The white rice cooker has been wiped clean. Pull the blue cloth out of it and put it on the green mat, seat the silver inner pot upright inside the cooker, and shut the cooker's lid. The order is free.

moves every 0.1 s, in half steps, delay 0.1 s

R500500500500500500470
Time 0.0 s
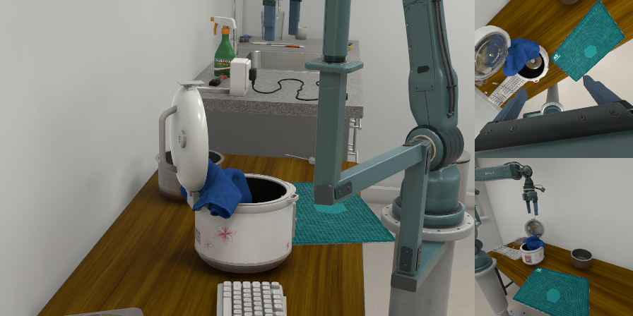C516 R524554668500600500548500588110

R496508494500496500500
R491518482502492501500
R482536464502484501500
R475556444503476504500
R466572431503470504500
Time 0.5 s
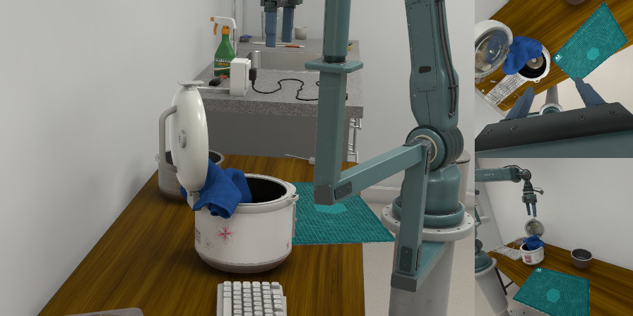C516 R521560662499600501539499592080

R461578422502466505500
R460582419500464504500
R460584416499462506500
R460584416499464506500
R460582416499464506500
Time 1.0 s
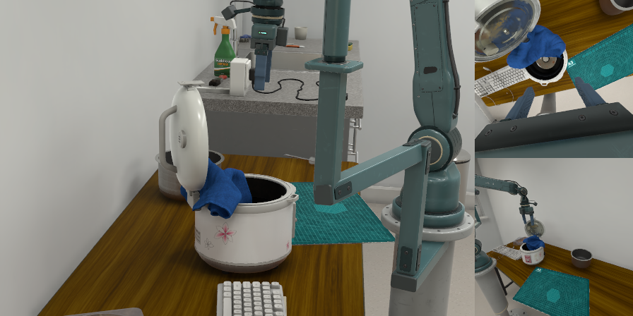C516 R512580642494600501510500600080

R461582417499464506500
R461582417499464506500
R462580420499466506500
R462576425499466506500
R470562440500472504500
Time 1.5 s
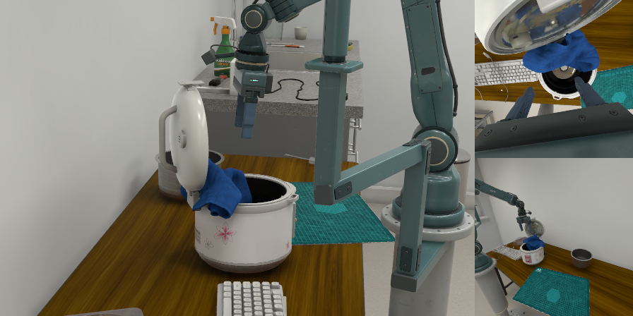C516 R502600622490599499480499598080

R479544458500480504500
R489524474501488503500
R495512488
R498504495
hold
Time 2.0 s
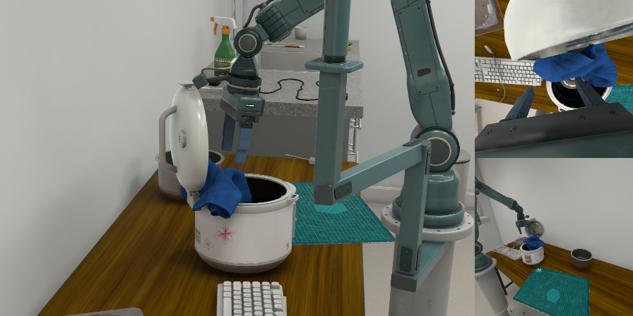C516 R499607616488599498470498595080

hold
hold
R497512501
R496528500
R494552499
R495564497
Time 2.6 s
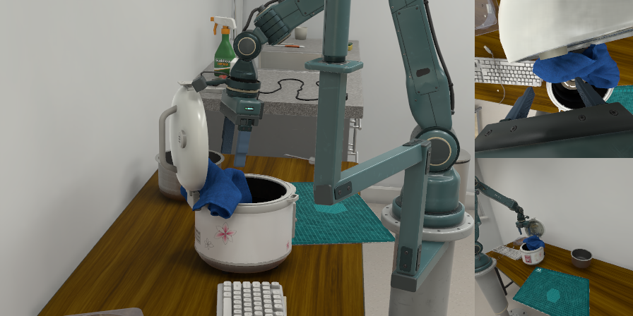C516 R498610615488599498470499596080

R495570497
R493562496
R492552498
R496538500500500500476
R497522501
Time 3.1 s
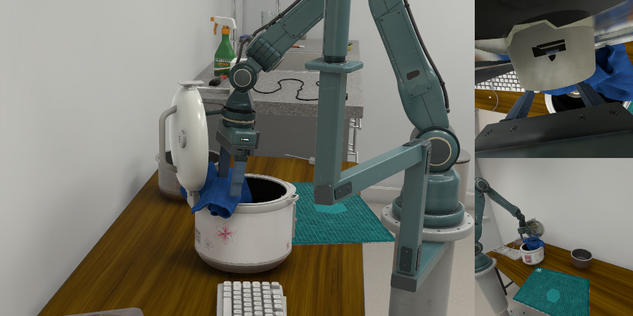C516 R497625615488599498470499596080

R498510499499500502460
R500504500499500502460
R500504500500500500490
R500502500500500500490
R500498500500500500490
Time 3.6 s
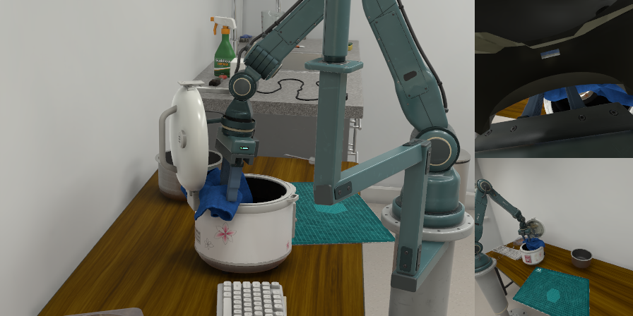C516 R497627615488599498470499596040

R500496500500500500490
R500496500500500500490
R500498500500500500490
R500498500500500500490
R500500500500500500490
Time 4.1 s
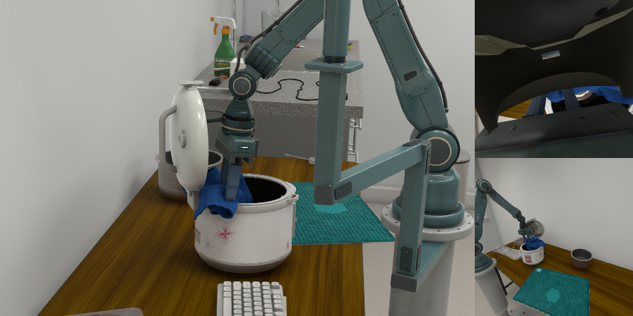C516 R497627615488599498470499596030

hold
R500500500500500500490
R500500500500500500490
R500500500500500500492
R501502498498500499494
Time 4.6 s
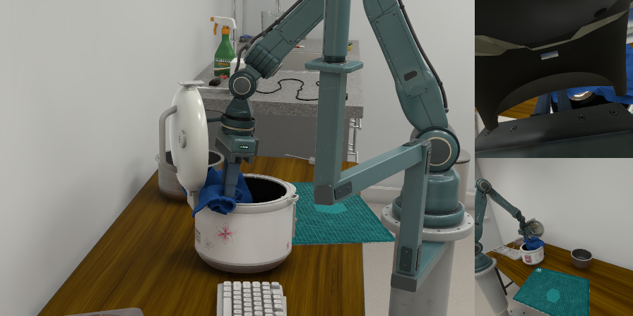C516 R497627615488599498470498596011

R501502498498500499494
R500498500500500500495
R503484504500500500495
R506468505
R509444509
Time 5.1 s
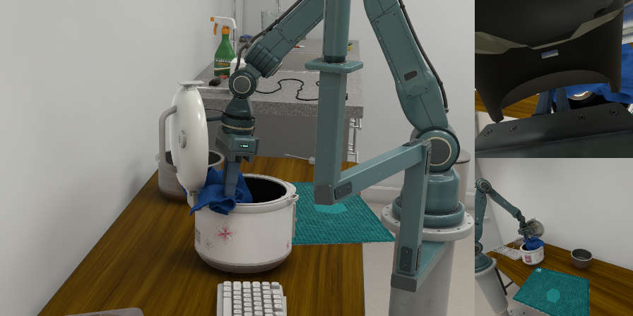C516 R497625615488599497470499596010

R512426511
R511430510
R509448509
R504472505
hold
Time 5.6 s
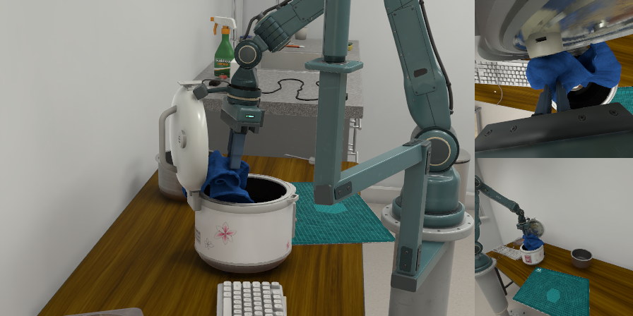C516 R499610617488599497470499596010

hold
hold
hold
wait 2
R504488509501504498500
R510472521501508498500
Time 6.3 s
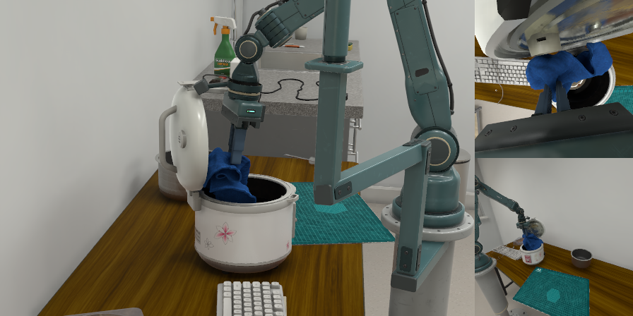C516 R500610617488599497470499596010

R517450538501516498500
R523432552502522496500
R528416564502526496500
R530410569503528495500
R534412574503530495500
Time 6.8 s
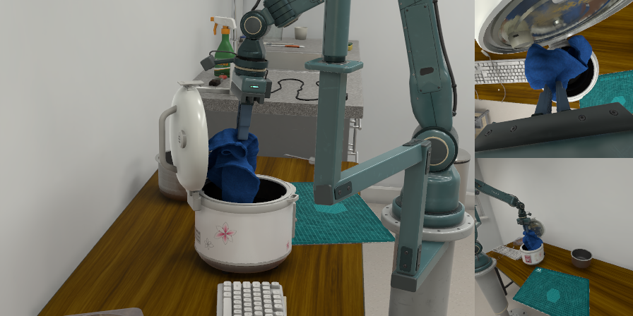C516 R505595629490600500486499599009

R537418577503530495500
R542430584502532496500
R545442593502534496500
R550462600500536496500
R554478602499536497500
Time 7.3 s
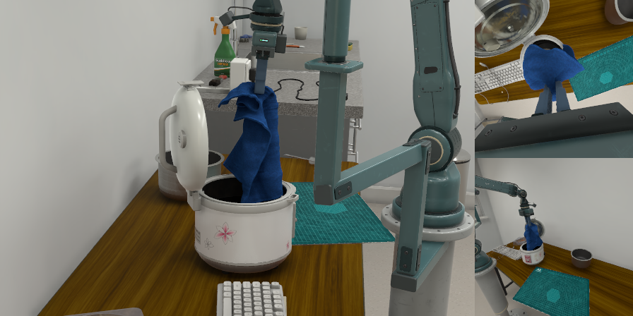C516 R515577649494600503512498599009

R557496603499536497500
R557508603501534498500
R557516603501534498500
R555518602501534498500
R555526604500536500500
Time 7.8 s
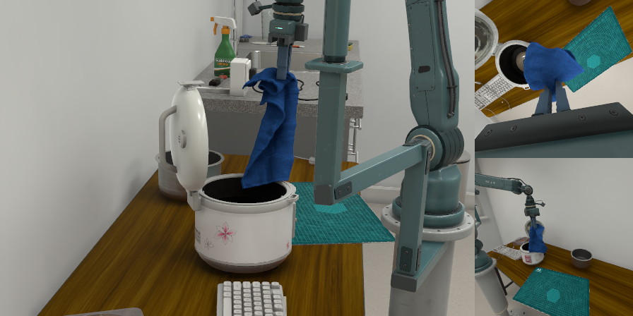C516 R529577674496600503541499591009

R553534603500536500500
R547546596498538499500
R543556592498540499500
R534572583498540499500
R526584576500538500500
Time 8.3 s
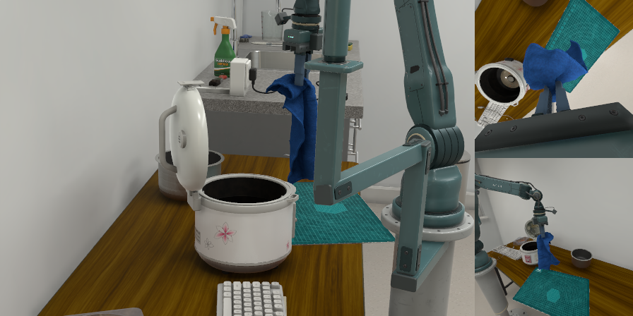C516 R540588698498600502567500574009

R516596565500538500500
R510602555500538500500
R504608545498536499500
R498612539498534499500
R495610536500532500500
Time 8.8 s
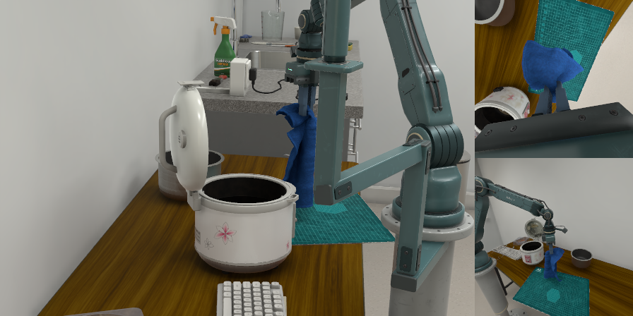C516 R544612713499600501587500550009

R495606536500532500500
R497602537500532500500
R496602538498532499500
R494598538500530500500
R493600539500530500500
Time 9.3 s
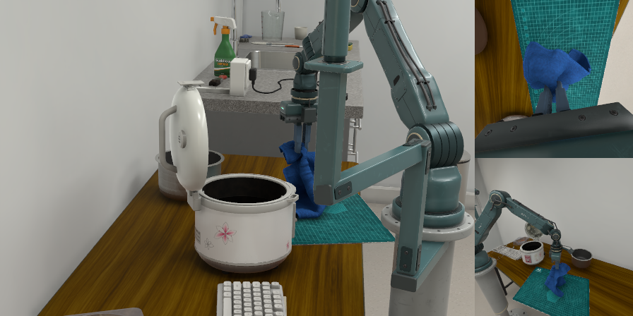C516 R543638722500600500597500525009

R494594538500528500500
R495588536500526500500
R497570528500522500500
R499550520500516500540
R499528511500508500540
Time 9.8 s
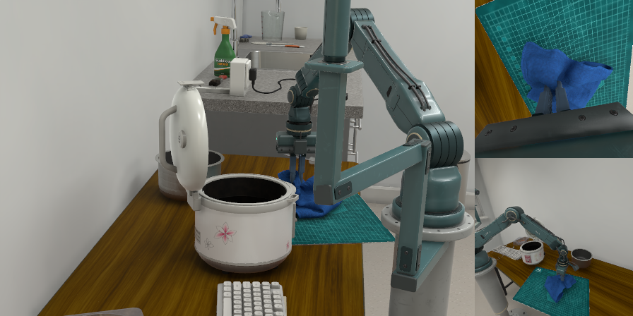C516 R541659730500600500600500504009

R500512504500504500540
R500504500500502500535
hold
hold
hold
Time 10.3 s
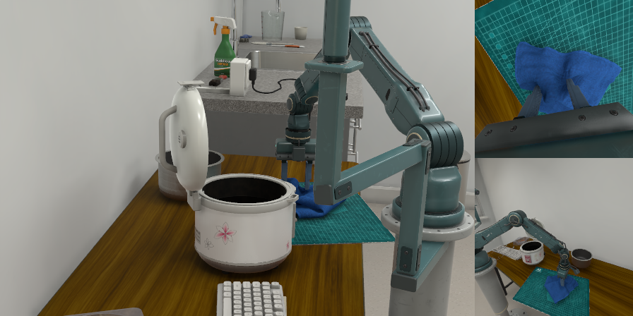C516 R541662731500600500600500501050

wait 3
R495486502500500504500
R487470503500502509500
R475448505502506514500
R462432508502508521500
R443422511503510529500
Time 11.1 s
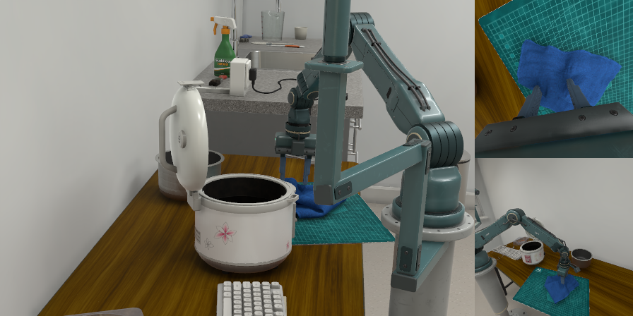C516 R538655731493600501600507499050

R427424515502510532500
R410434517503512533500
R401448522503512533500
R392462521503510533500
R390476522502510530500
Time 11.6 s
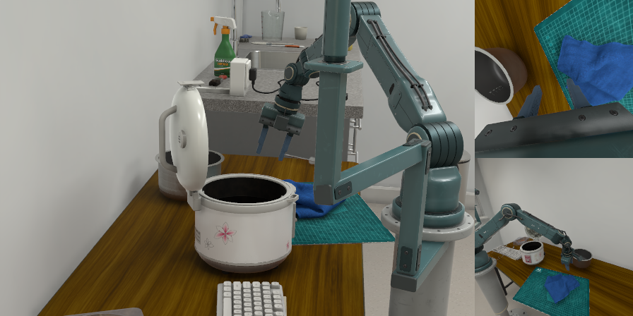C516 R518639736467594505594533490050

R395482521502508528500
R407486520501508525500
R432490515502506519500
R454494510502504514500
R477496506
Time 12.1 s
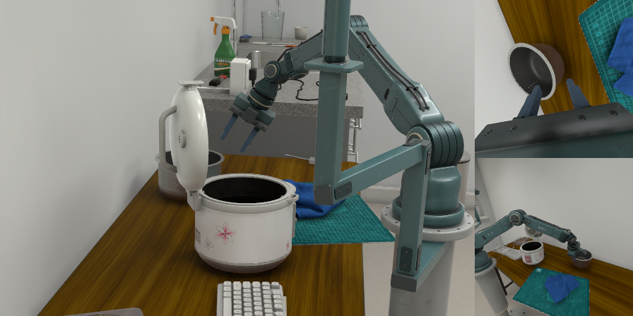C516 R496635740450586509585551485050

R487498503
hold
hold
hold
R503512499
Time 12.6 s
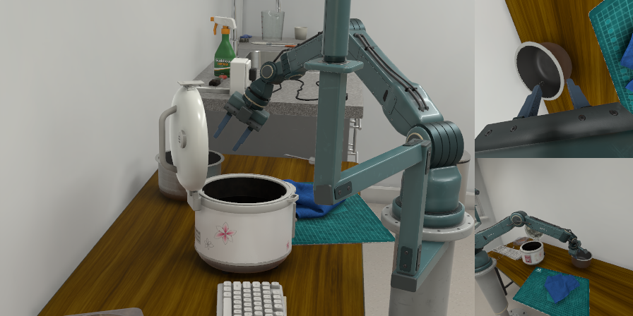C516 R494634740448585509583553485050

R503526499500502500480
R500542500
R495546502
R490548502
R485542503
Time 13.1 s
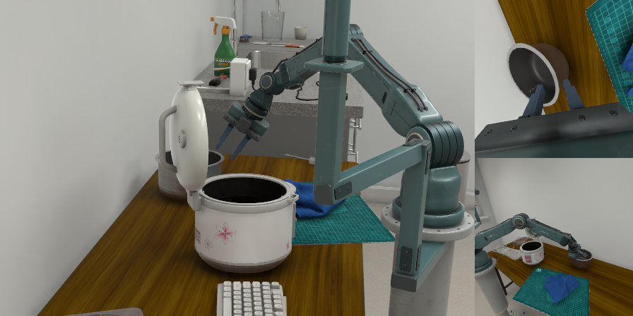C516 R493643741448585510583553484030

R482534504
R483528503
R490518502
hold
hold
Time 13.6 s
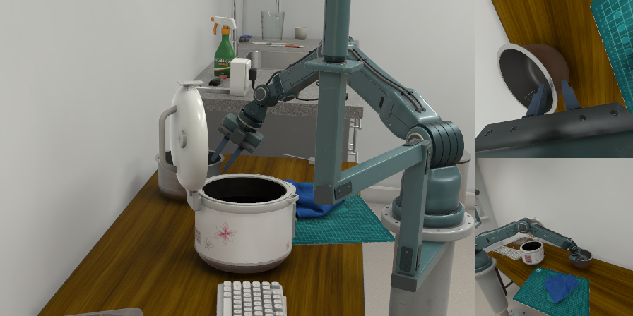C516 R490649741448585510583553484030

R500500500500500500470
hold
hold
hold
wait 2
R500496500
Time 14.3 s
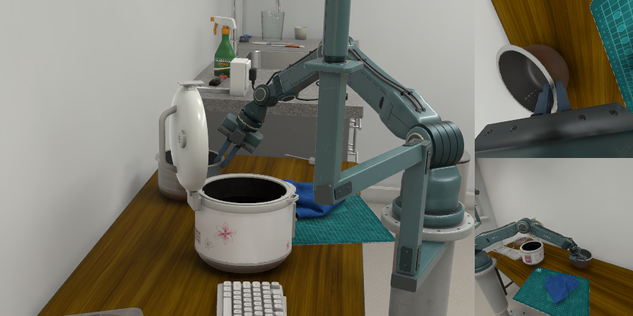C516 R490649741448585510584553484011

R500488500
R498476499
R500462496
R500452491
R500454491
R500466491
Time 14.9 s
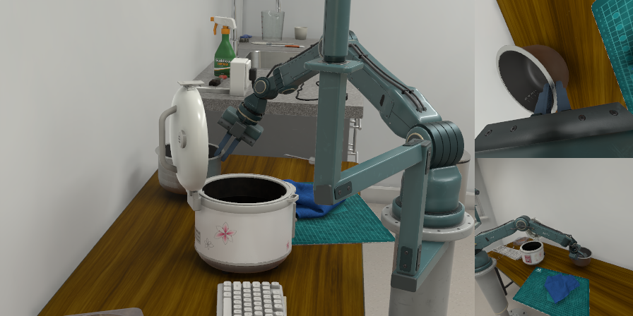C516 R490642740448585510584552484011

R500480496501500503500
hold
R500498500
hold
hold
R505488489499494502500
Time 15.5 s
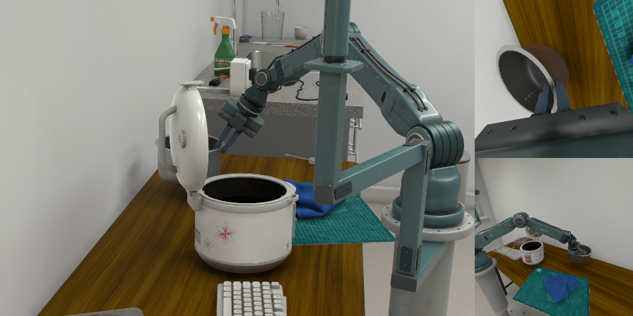C516 R490639739448585510583553484011

R511474474499488502500
R522452453500478500500
R529436434500470500500
R536422422500464500500
R539418414500462500500
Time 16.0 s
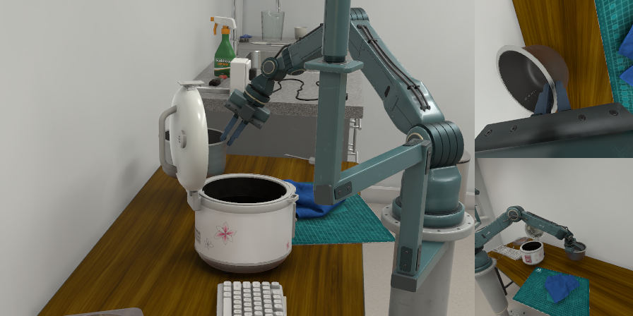C516 R496627727447585500585553501011

R540416413500460500500
R541416411500460500500
R541418411500460500500
R543422407501460498500
R545438404500460500500
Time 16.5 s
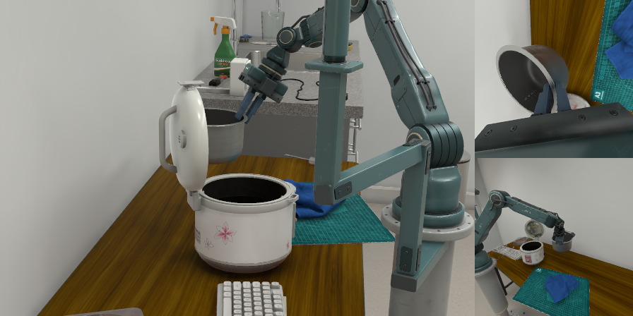C516 R506607705451586483581551529011

R545456399500460500500
R546478393497460501500
R545492386498458499500
R537502380498458499500
R529504378500460500500
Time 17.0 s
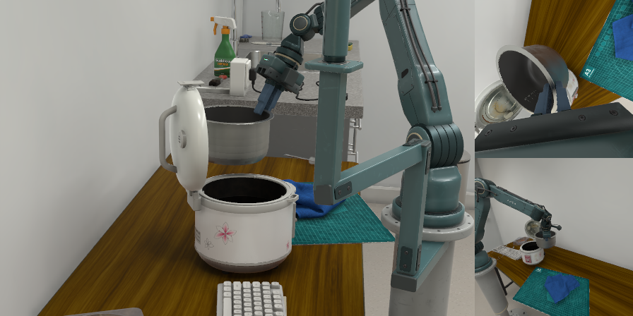C516 R516602679461586468566551555011

R518506381499462502500
R510506393499466502500
R503504416497474501500
R501502445497482501500
R500502473
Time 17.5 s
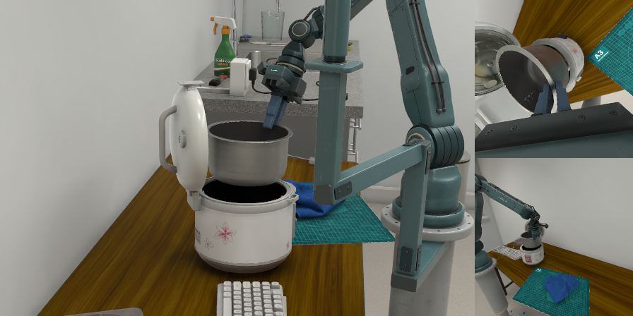C516 R519603656470586459550551570011

R500500487500496500500
hold
hold
R500500500497500501500
hold
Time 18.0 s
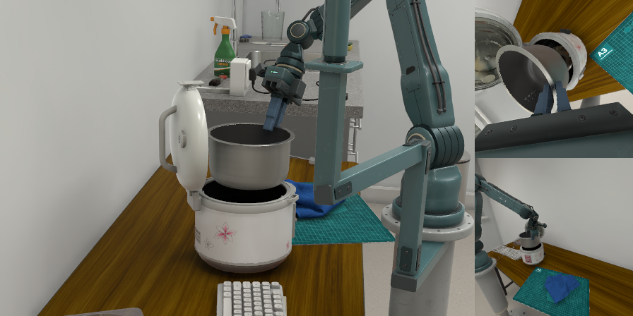C516 R519603654471586458549551571011

hold
R497512501
R494528499
R490546497500500500500
R491556495501500498500
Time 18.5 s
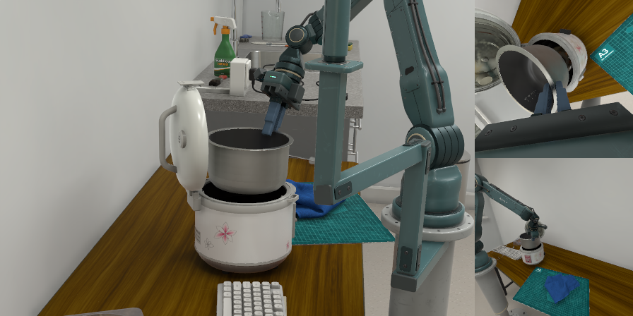C516 R518608654471586458549551571011

R493568496505500496500
R495574497510500494500
R496568498511500492500
R496554498510500494500
R498536499506500496500
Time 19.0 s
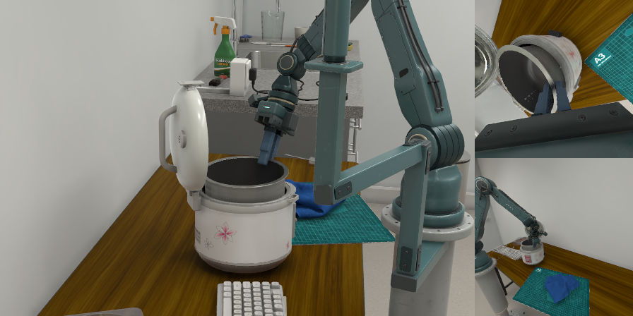C516 R516625653476590465551543575011

R500526500504500497510
R502514501501500498503
hold
hold
R500498500500500500500
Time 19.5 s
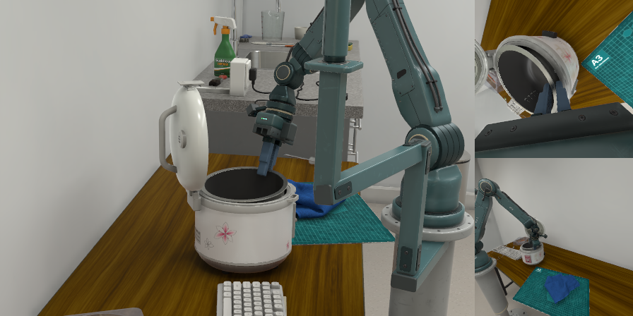C516 R516628653477591467552540575014

hold
hold
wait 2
R504498505502498501500
R508494511503494499500
R512482515504490500500
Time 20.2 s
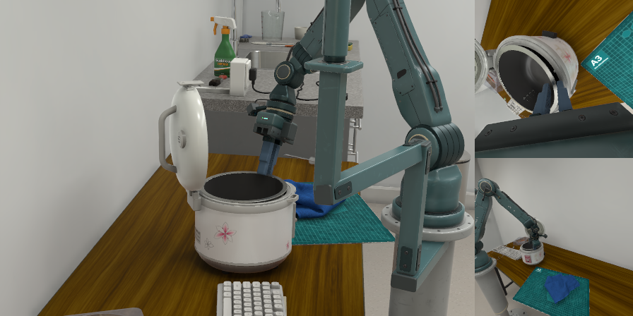C516 R517628654478592467551540577014

R510470516507486499530
R505452516512480499500
R496438516514474498500
R481430511516470499500
R467428503517466497500
